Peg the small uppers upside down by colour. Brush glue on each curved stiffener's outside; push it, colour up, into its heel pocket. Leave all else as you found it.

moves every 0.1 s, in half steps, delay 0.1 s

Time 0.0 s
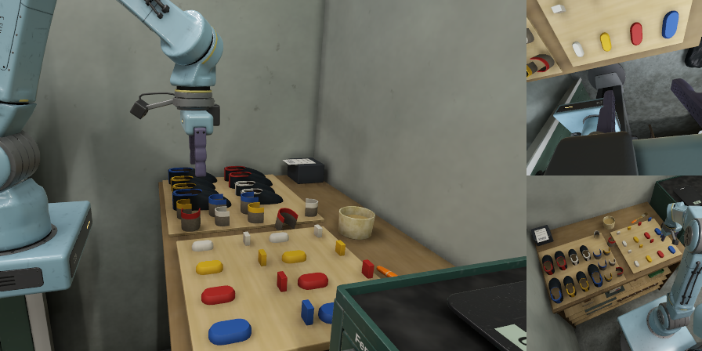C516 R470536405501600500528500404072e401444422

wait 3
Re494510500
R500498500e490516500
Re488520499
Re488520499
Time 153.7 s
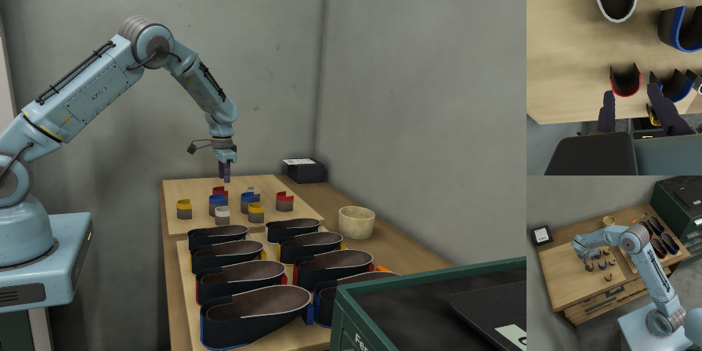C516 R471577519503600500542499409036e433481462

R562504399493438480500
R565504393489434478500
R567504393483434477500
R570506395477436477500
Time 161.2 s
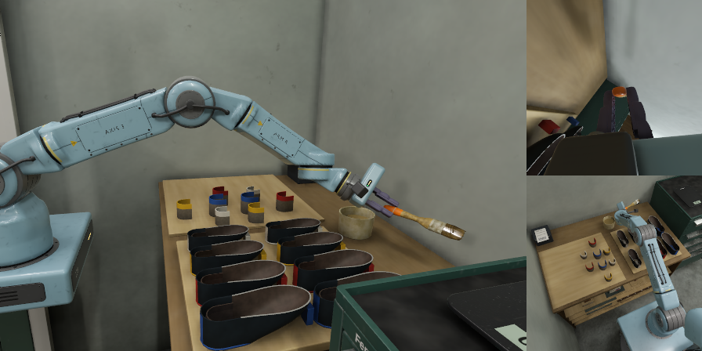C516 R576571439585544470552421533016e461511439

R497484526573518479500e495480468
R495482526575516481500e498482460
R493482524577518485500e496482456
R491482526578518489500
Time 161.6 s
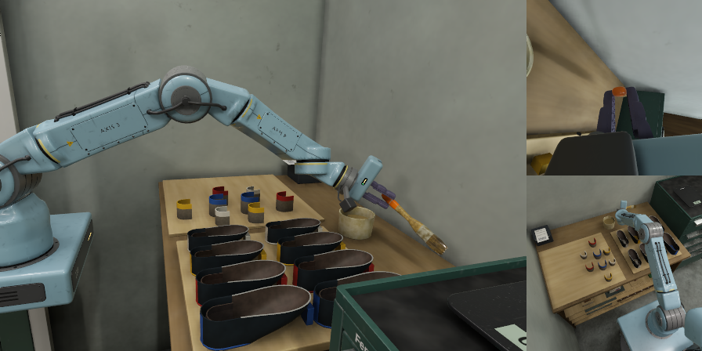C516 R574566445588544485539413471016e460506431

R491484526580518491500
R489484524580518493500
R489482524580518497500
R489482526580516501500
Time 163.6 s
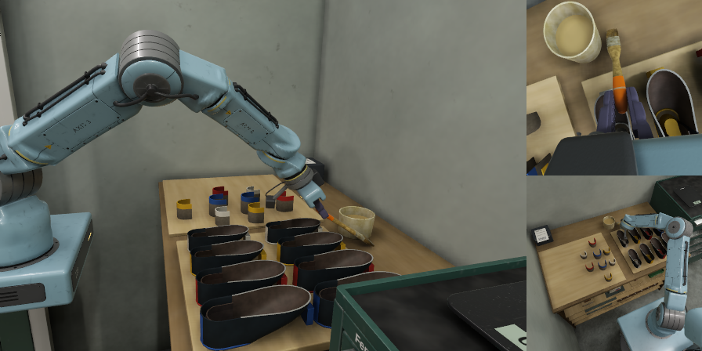C516 R538577451557582509516500401016e453495403

R500480500500500504500
R504460500500498504500
R508444502498498508500
R516430503495496516500
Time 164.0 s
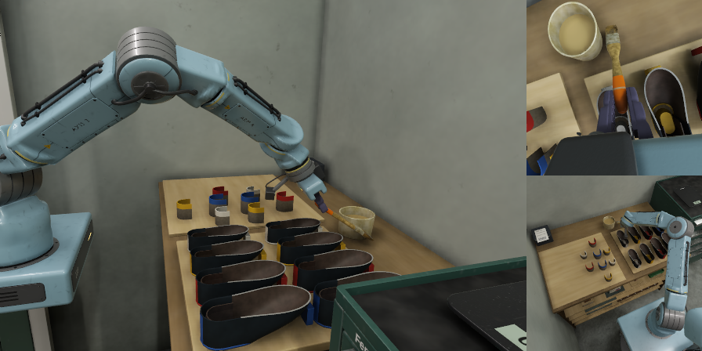C516 R538569451552585509516500401016e451494403

R520420507495492524500e511510516
R521420513495490526500e517516531
R513426523495490524500e518512551
R502440538497494518500
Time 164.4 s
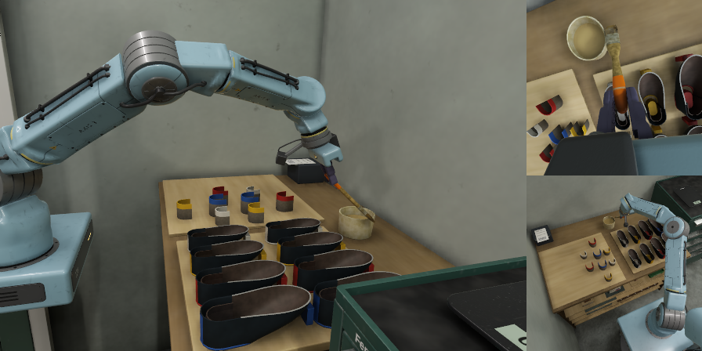C516 R542552454535593508523500403016e454496410

R494458544499496512500
R490476538
R491490528
R495496512
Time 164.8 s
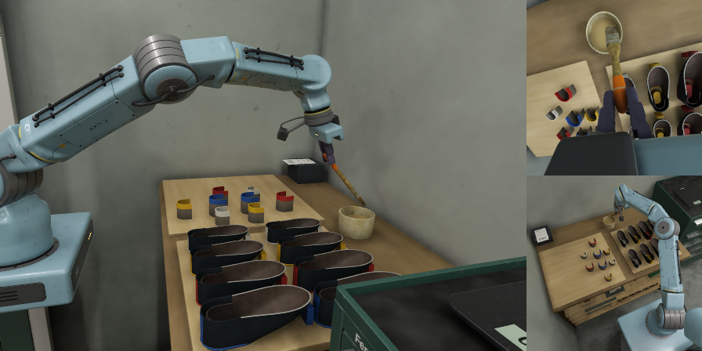C516 R541546462529595508524501403016e455496417

hold
R500500500
hold
hold
R497516516496500504500
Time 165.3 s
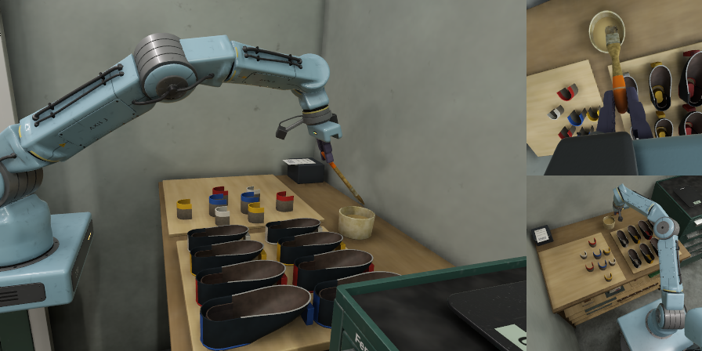C516 R540546463529595508524501403016e455495418

R493534528494498508500
R503554526
R514560509
R514550505
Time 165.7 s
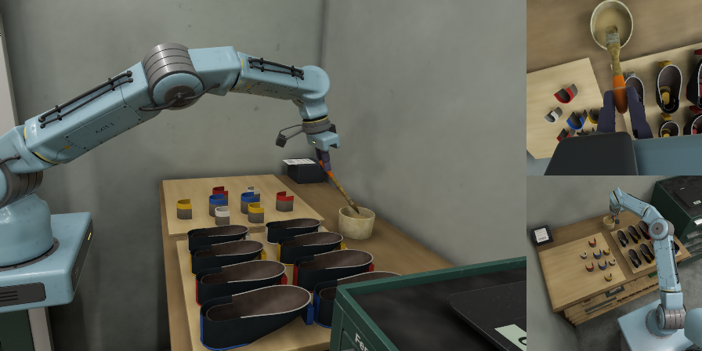C516 R541556467526596506525499403016e458501423

R508530504
R504514500
R504506500
R502502500
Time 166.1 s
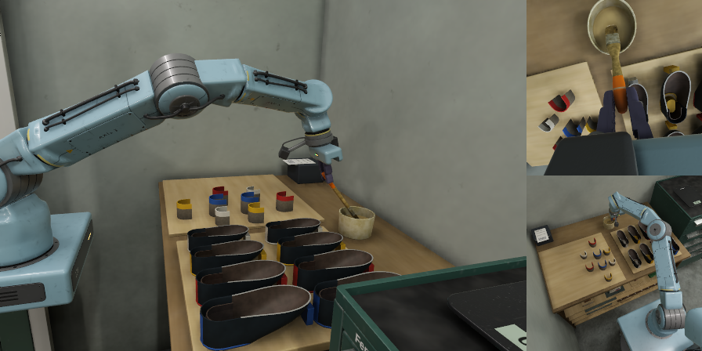C516 R542561468526596506525499403016e459503423

hold
R498492498
R494484498e500496492
R492476498e496490494
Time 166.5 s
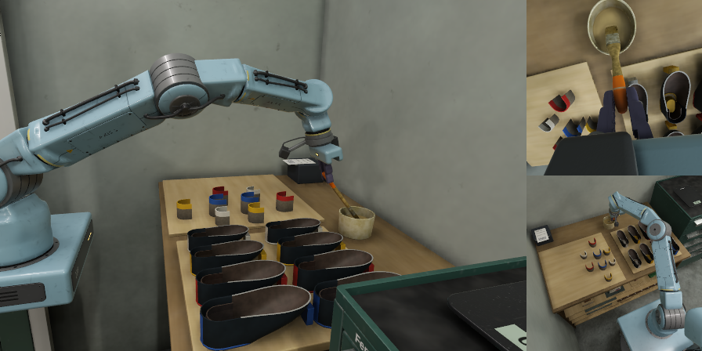C516 R542560468526596506525499403016e459503423

R492474498e494486498
R492474500
R490472498500498500500
R482464497498490502500
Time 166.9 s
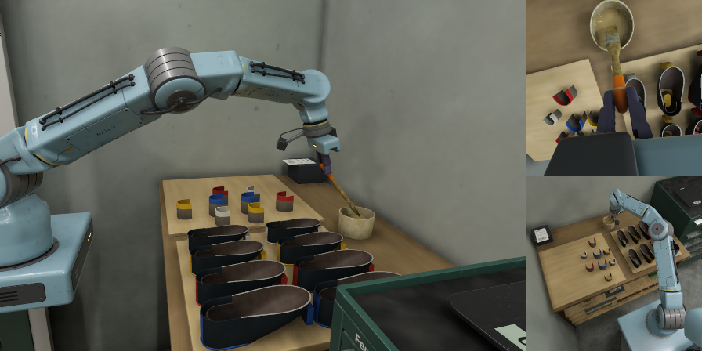C516 R540553467526596506526499403016e457499422

R472456495496476502500
R464460496494458502500
R458470498490446502500
R454482502488438503500
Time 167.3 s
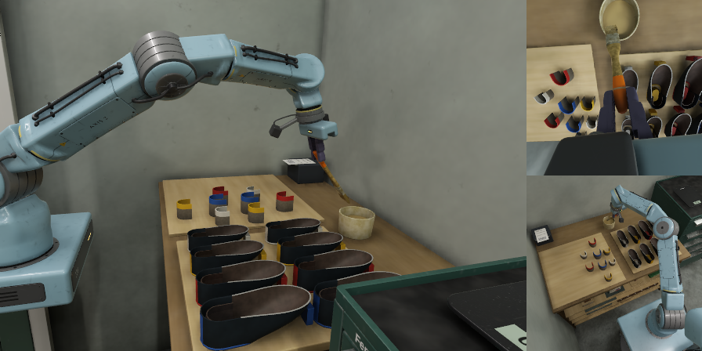C516 R534546467523597508547496412016e454494419

R456490504488434503500e487484473
R460494508490432500500
R464496512490432500500
R465494518490432498500
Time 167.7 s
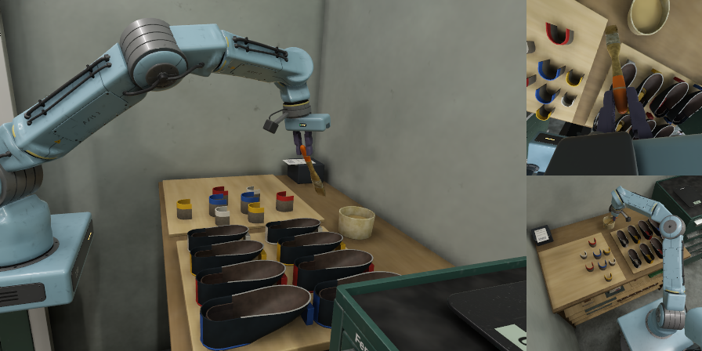C516 R525543468518598510584490446016e451490414

R467496521490432498500
R469500523490436496500
R473506525492442496500e500502496
R479508521494454496500
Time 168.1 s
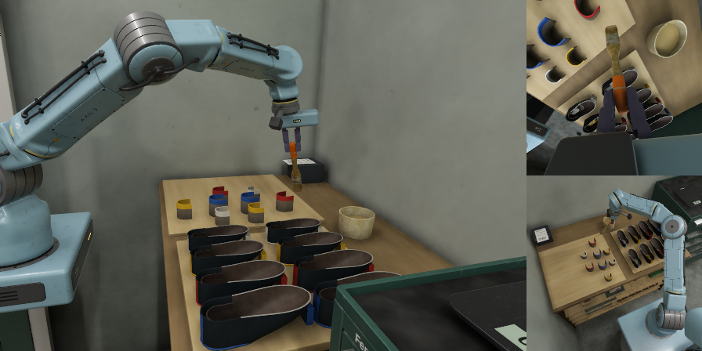C516 R517543473516598510599485494016e449487414

R489508513498470498500
R494504508498486498500
R498502502500496500500
hold
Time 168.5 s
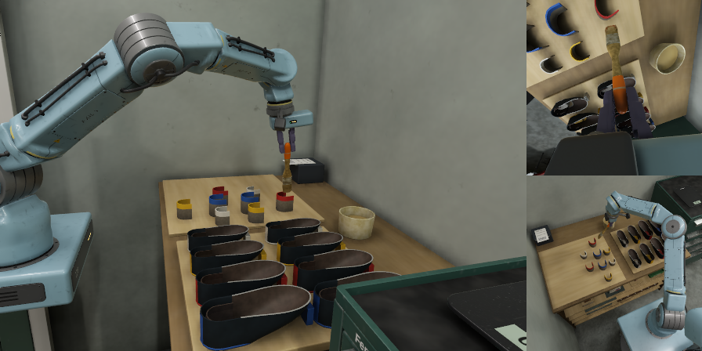C516 R515544476515598511598483513016e449488413

hold
hold
R498512508500502498500
R499526514
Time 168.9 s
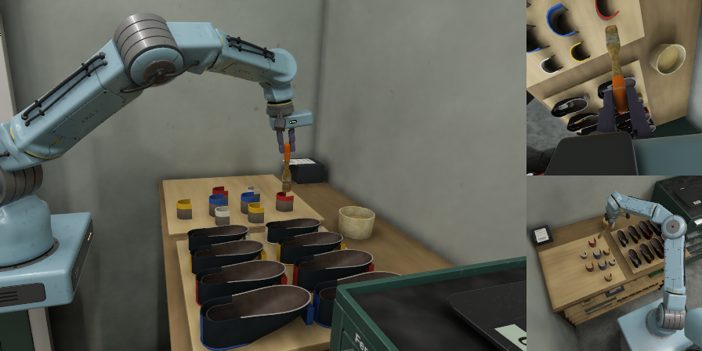C516 R515545476515598511598483513016e449488413

R499532516500502500500
R499532514
R499522516
R495514516500504500500
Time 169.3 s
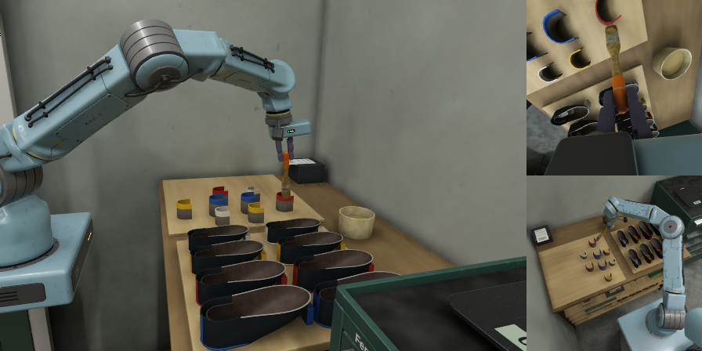C516 R515551479516598511598483512016e451490414

R481514515500522502500
R465520514500542504500e494492506
R459522518502552506500
R461522522502554506500
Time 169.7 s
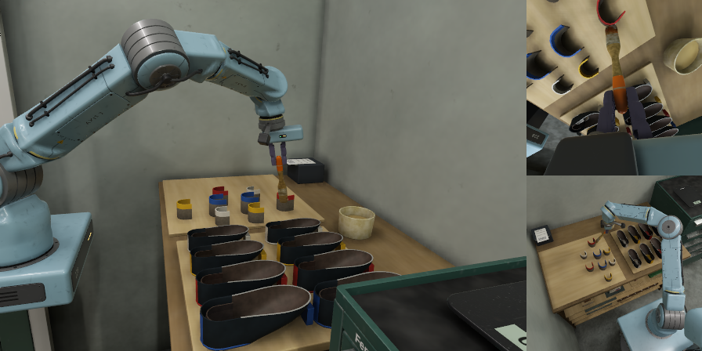C516 R509555483515598508598485490016e451490416

R465522526502552506500
R465520528504552506500
R467504529504554506500
R471484531504554506500e491486524
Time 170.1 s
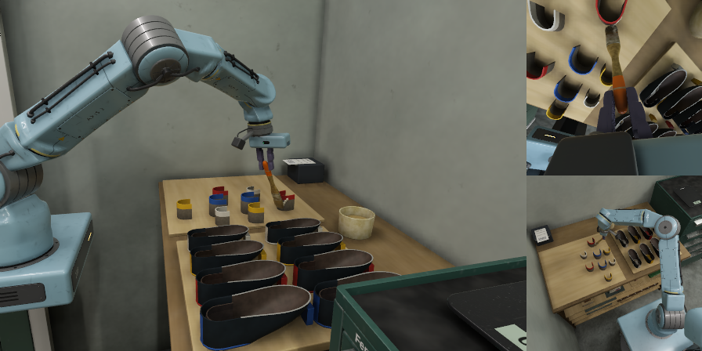C516 R501559489513599505585492448016e449487422

R473474535504554506500e491488528
R477476535506554504500e489488528
R480476539506554504500e487488531
R482478541506552504500e489492532
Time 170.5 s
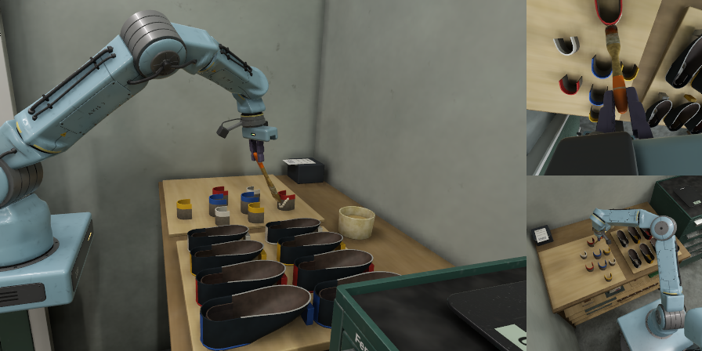C516 R496555496511599504561497421016e447485427

R490496542506552502500e497502534
R494514542506554502500
R498522542506554502500
R502522544508552502500
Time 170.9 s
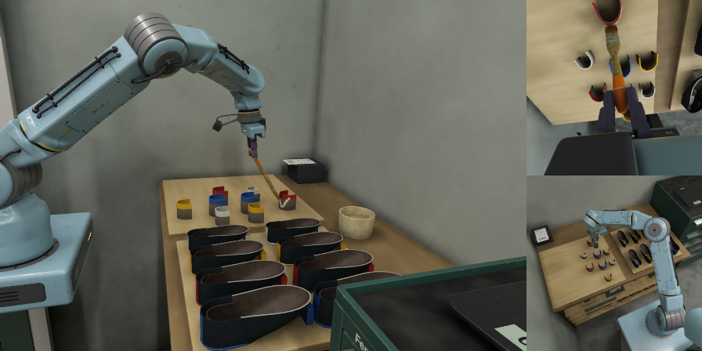C516 R494555505510599504525502403016e446485435

R504524544508552500500
R508520542508554500500
R510502542508554500500e504516536
R514484539508554500500
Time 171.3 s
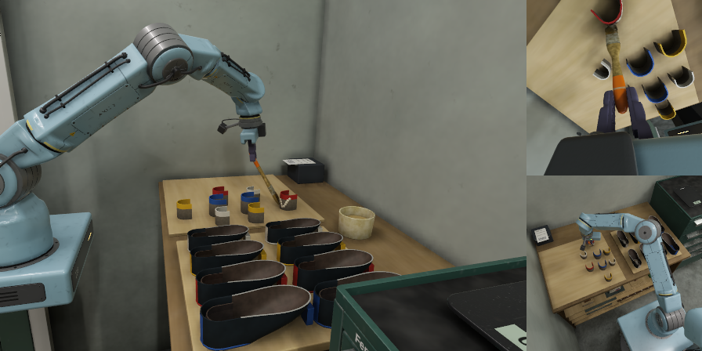C516 R495559516512599506479508403016e447489445

R518476539508552498500
R520476537506552498500
R524476535506552498500
R523476531506550496500
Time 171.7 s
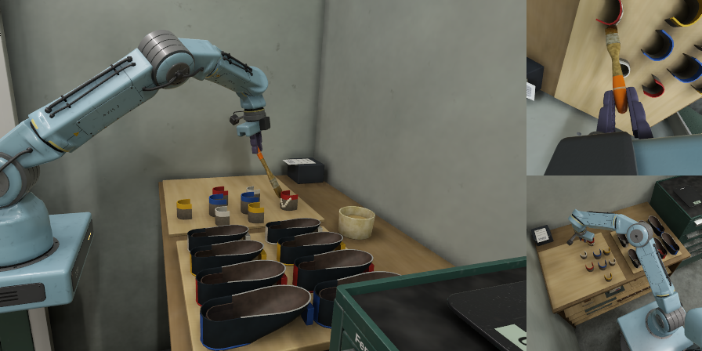C516 R500553524515599505443513419016e446491455

R517486517504530496500
R506492504
R498486502
R492472508500500500500
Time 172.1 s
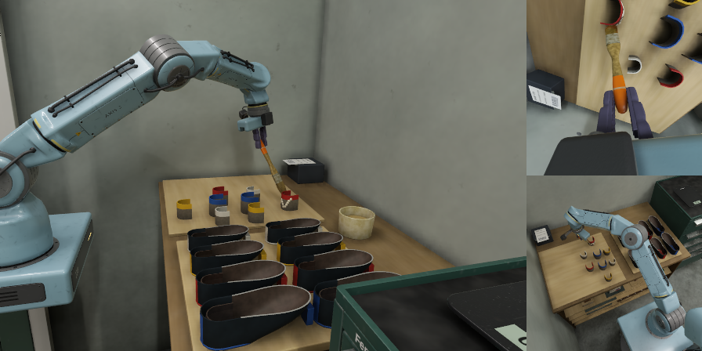C516 R502550526517598505433515428016e445492458

R488464511
R488464511
R492478506
R496492504
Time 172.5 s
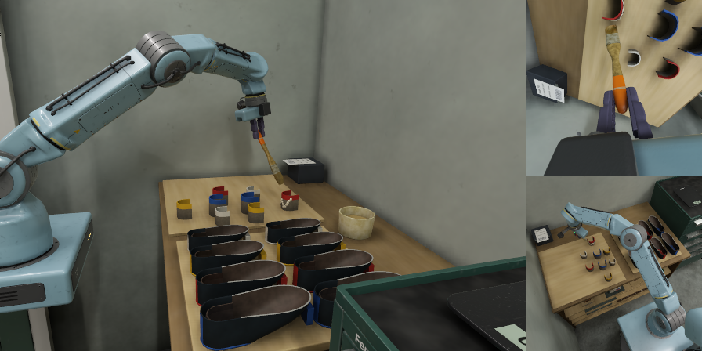C516 R499544529517598505433515428016e442490460

hold
R500500500
hold
hold
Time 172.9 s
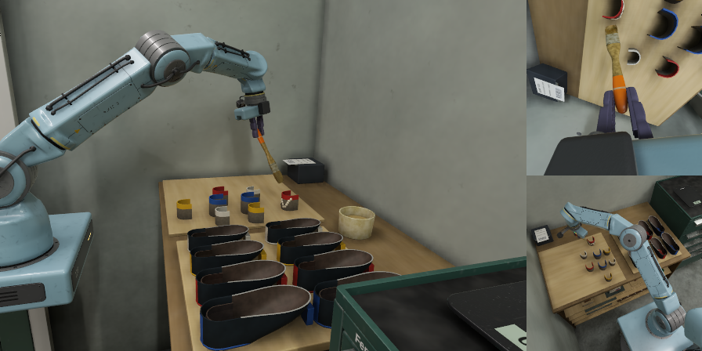C516 R499544528517598505433515428016e442490460

hold
R513496479498490500500e509502482
R530492455494476498500e515498465
R549494424492464498500e518494449
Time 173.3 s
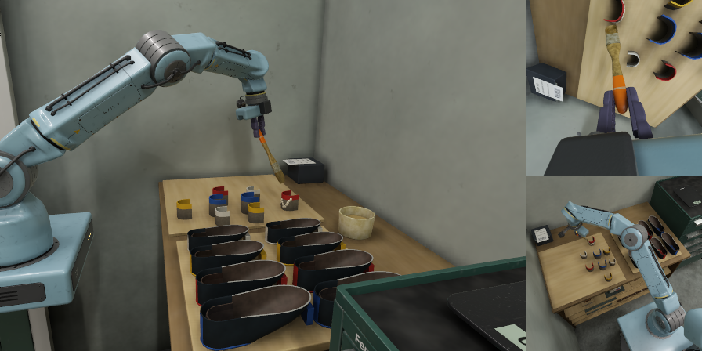C516 R501543525517598505437515424016e443490459

R558500407490454496500e519494437
R566504395490450496500e521498431
R566506397490450494500e519502433
R566506397490452494500e519506435
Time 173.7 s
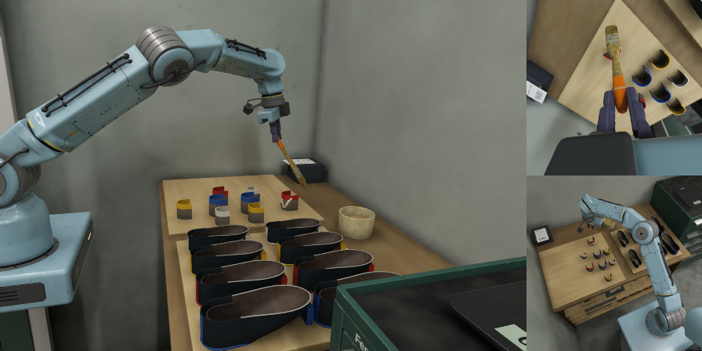C516 R516543502519598504472509405016e448489443

R566506397490454494500e519510439
R568508399490454492500
R568510401492454492500
R560516409494460492500
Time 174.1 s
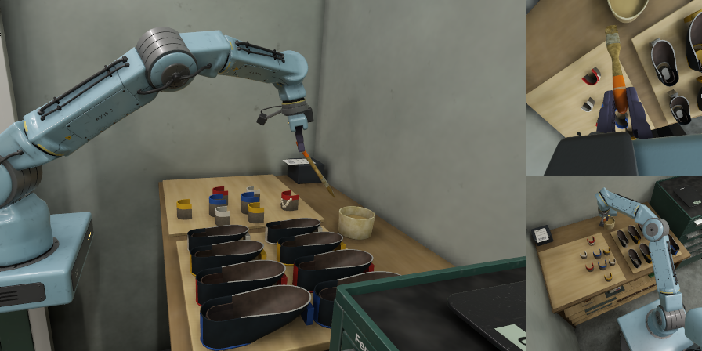C516 R531545480523597504507503400016e452492430

R553524424494466494500
R542540452496476496500
R531552477498488498500
R520548491498496498500
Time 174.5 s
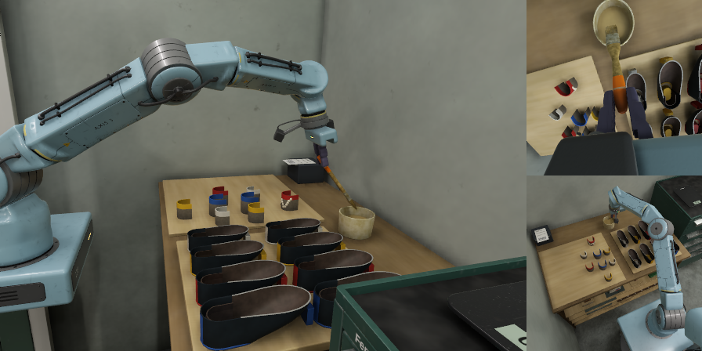C516 R540553468525597506525499403016e457499424

R512536499e514526497
R508528504
R506524502
R504512502
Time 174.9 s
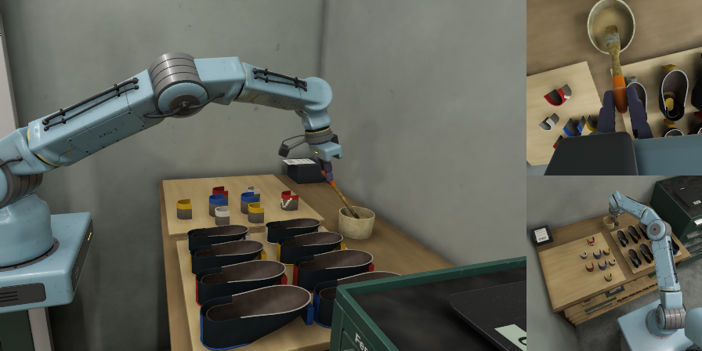C516 R542560468526597505525499403016e459503424

R502506502
hold
R500500500
R498492498
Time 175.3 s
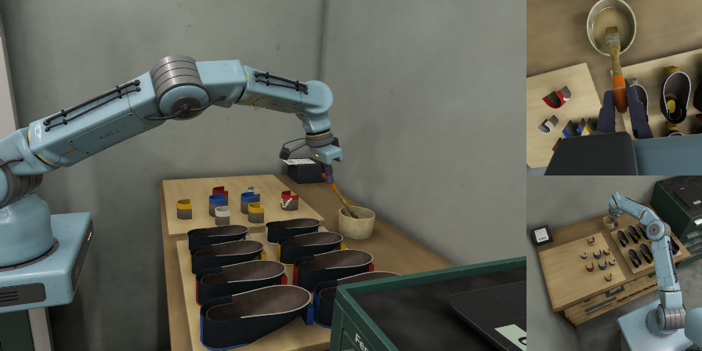C516 R543561468526596505525499403016e459504424

R496484498
R492478498
R492474498
R492472498
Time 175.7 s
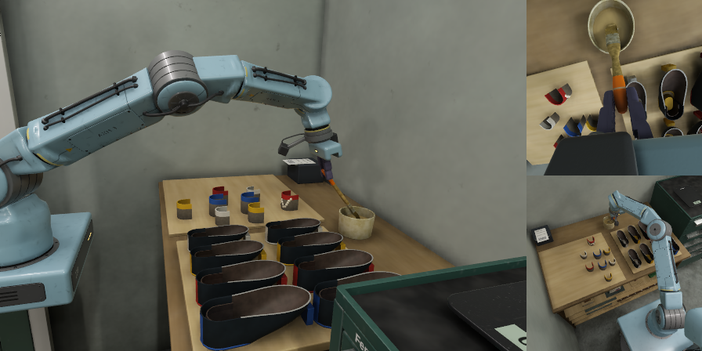C516 R541557468526596505525499403016e458502424

R490474498500498500500
R480466501500490500500
R466456503498478502500
R448460510494462502500
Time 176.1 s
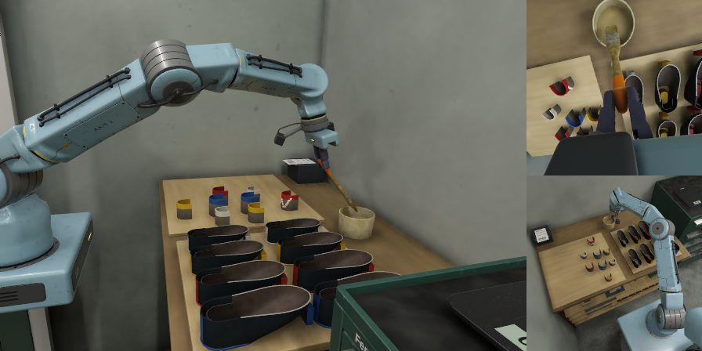C516 R537549468525597507533498406016e455495422

R437472517492450502500
R431482521490440502500e475466473
R431490527490436500500e479474475
R433496531490436500500
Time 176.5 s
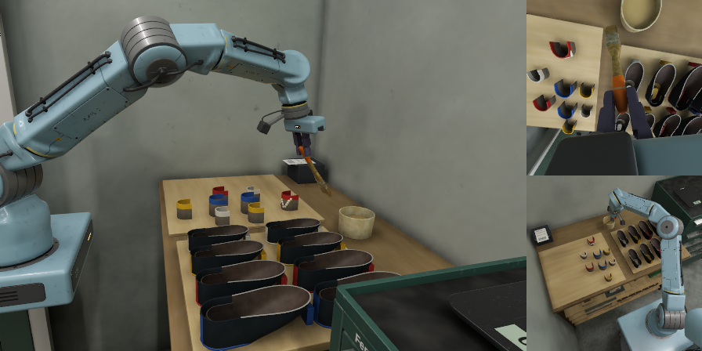C516 R524545472521597509565493424016e450488418

R435494535490434500500
R438494539490434500500
R440496543492436498500
R442496547492436496500e494490502
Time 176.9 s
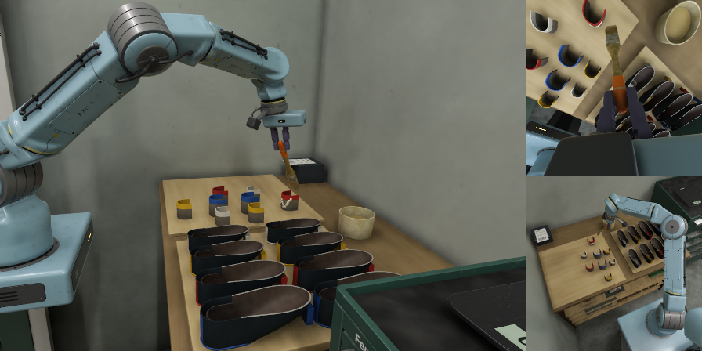C516 R510543480517598511593488466016e446483416

R446498548492436496500e498496508
R448506548492440496500e501498512
R456512546494448496500
R468516535496462498500
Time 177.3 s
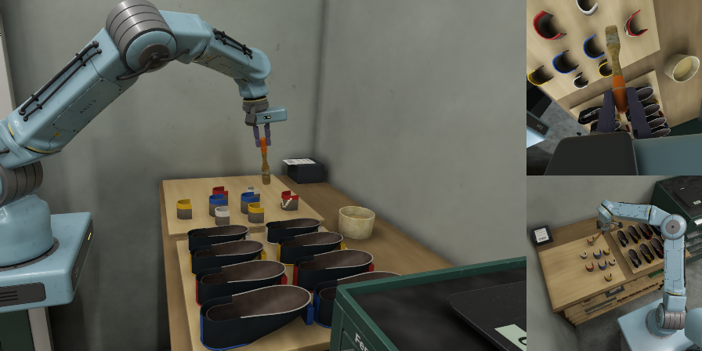C516 R498544490515598512598484512016e445482417

R481516523498478498500
R490510508500490498500
hold
hold
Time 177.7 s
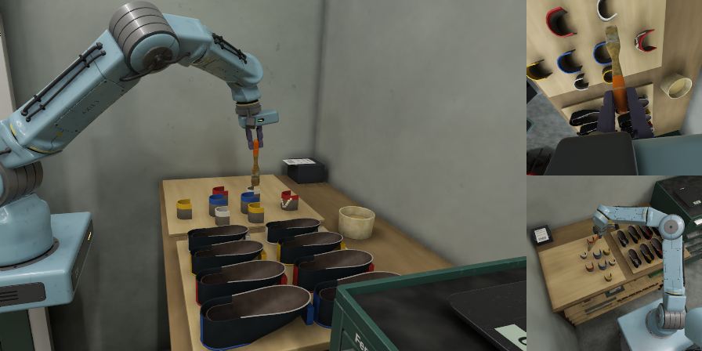C516 R494546495514598513595482527016e446482419

hold
hold
R508512504500492500500
R512522509500486500500
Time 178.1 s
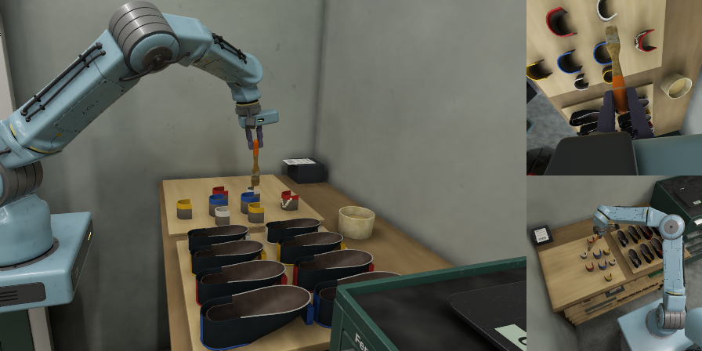C516 R495547495514598513594482528016e445482419

R509530514
R499530514500498500500
R495524514
R493514514500504500500
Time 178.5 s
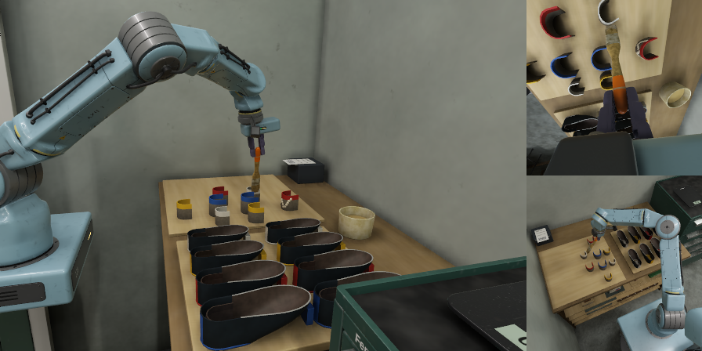C516 R496553497513598514593483533016e449486421

R478512511500522502500
R466514505500542504500e492492508
R460516508500550506500
R458518512500552508500
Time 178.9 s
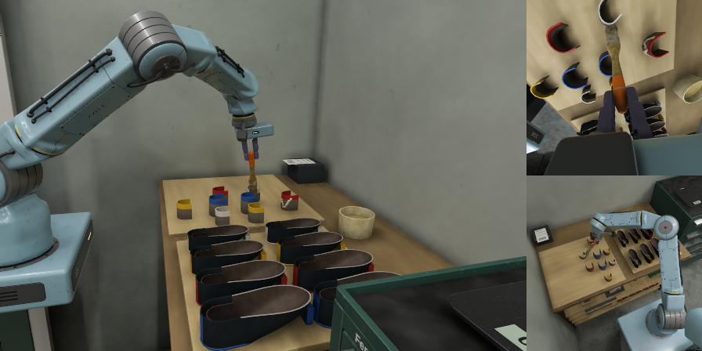C516 R489557500513599511599486507016e448485424

R459518518502554508500
R463514518502554506500
R465502522502554506500
R465488526502554506500e487486523
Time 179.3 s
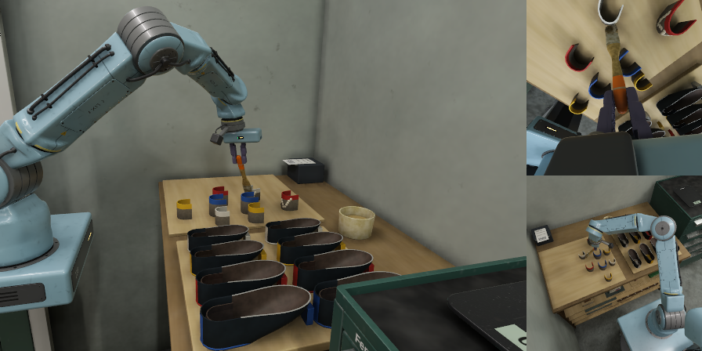C516 R482560503512599508596491472016e446483428

R467480527504554506500
R471480529504554506500
R473480531504552506500
R477482533506552504500
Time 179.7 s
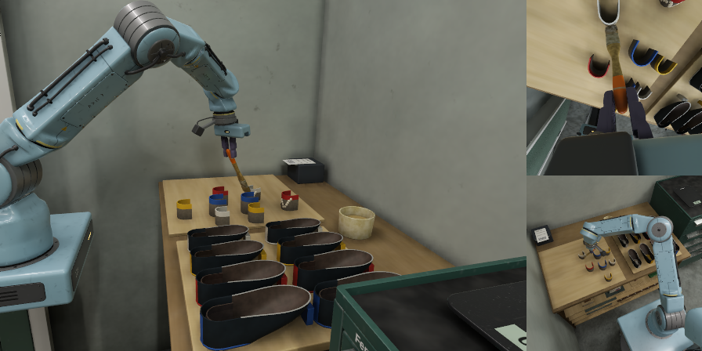C516 R474555511509599506574497433016e441479435

R482496537506554504500
R486512541506554504500e501510534
R490518540506552504500
R494518540506552502500
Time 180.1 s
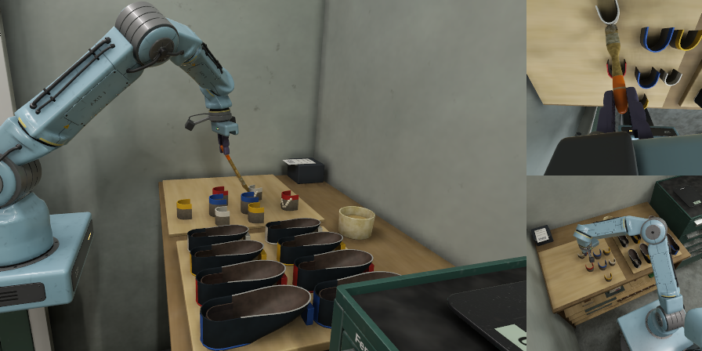C516 R471556519509599507541503409016e441480442

R496518540506554502500
R498514540508554502500
R502502540508552500500
R506488540508552500500e493506532
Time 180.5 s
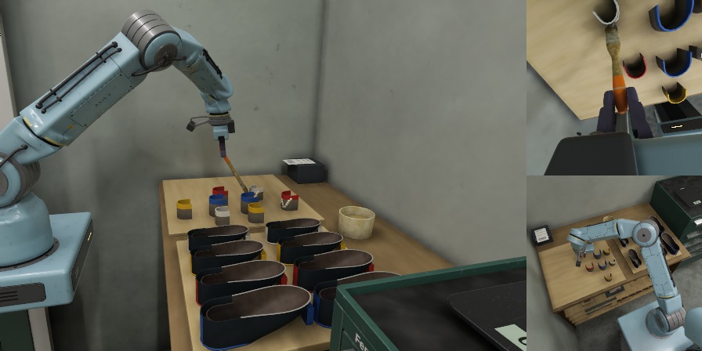C516 R470559527510599508506507400016e440481449

R508480540508554500500e493508530
R512480538508552500500
R514482537508552500500
R515484533506550498500
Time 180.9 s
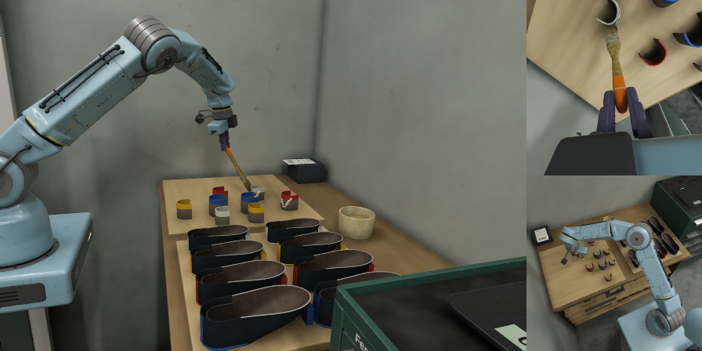C516 R473555536513599509462513408016e437483458

R513488519504532498500
R504492506
R498486500
R490474506
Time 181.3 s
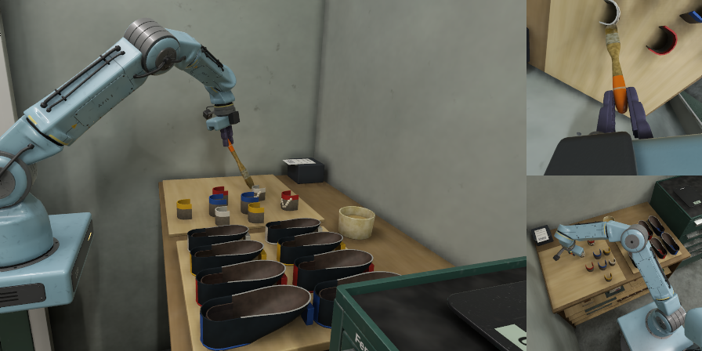C516 R474553539515598508450515415016e436484461

R486464509
R486464509
R490476506
R496492502
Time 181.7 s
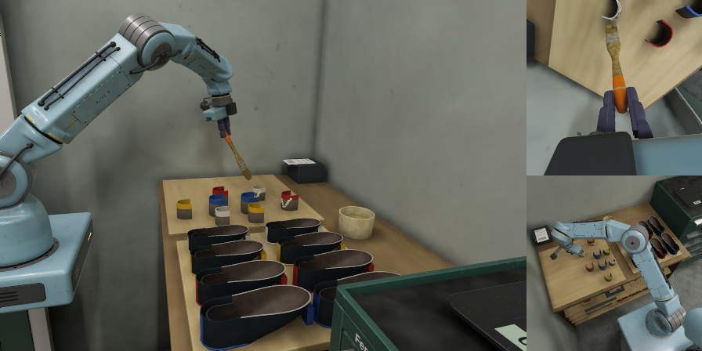C516 R472546541515598509450515415016e433481462

hold
hold
hold
R515490483498494500500
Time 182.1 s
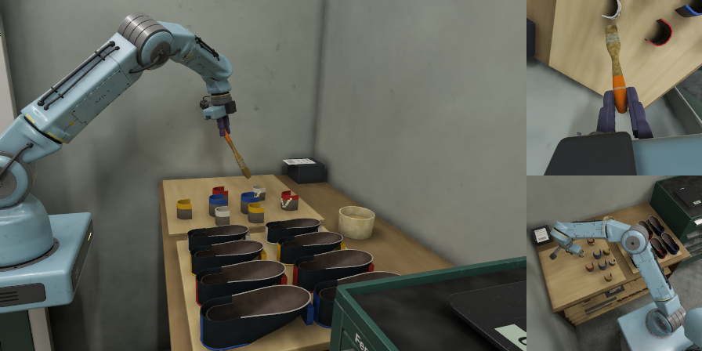C516 R471545541515598509450515415016e433481462

R534482462496488498500
R557484437496482498500e520494455
R573492421494476496500e528498443
R582500410494472496500
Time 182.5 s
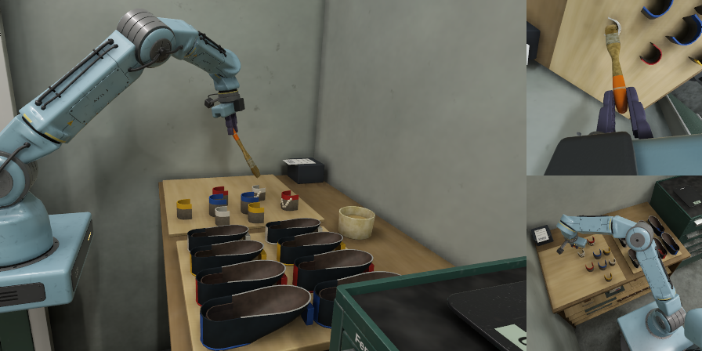C516 R481542531516598508460513409016e435480457

R580504410494472496500
R584504408492472494500
R586504408492472494500
R584506410492472494500e528518449
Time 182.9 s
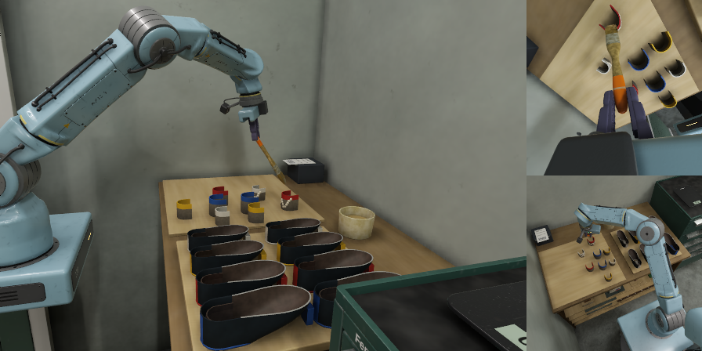C516 R501543508518598506484509402016e442481442

R582506410494474494500
R582506410494474494500
R584504410494472494500
R584506412494474494500
